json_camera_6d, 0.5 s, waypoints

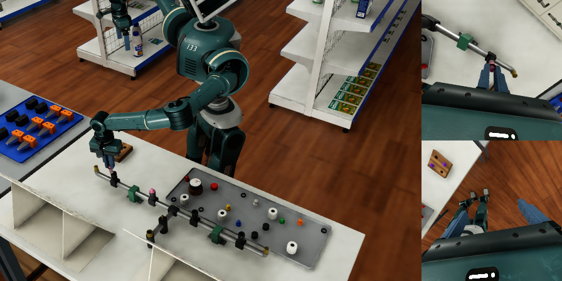R -390 -442 1913, -1 76 65, -44 -59 68, 110. L -387 93 1640, -1 76 65, -97 -15 17, 11. Base. Camera 2127, 1 -76 -65
{"right": {"position": [-0.390, -0.442, 1.913], "rotation": [-0.900, 0.278, -0.336, -0.437, -0.586, 0.683], "gripper": 0.110}, "left": {"position": [-0.387, 0.093, 1.640], "rotation": [-0.224, 0.634, -0.740, -0.975, -0.151, 0.166], "gripper": 0.011}, "base": [0.000, 0.000, 0.000]}

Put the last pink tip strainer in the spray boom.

{"right": {"position": [-0.390, -0.442, 1.913], "rotation": [-0.900, 0.274, -0.340, -0.437, -0.582, 0.686], "gripper": 0.110}, "left": {"position": [-0.384, 0.105, 1.668], "rotation": [-0.228, 0.633, -0.740, -0.974, -0.153, 0.169], "gripper": 0.009}, "base": [0.000, 0.000, 0.000]}
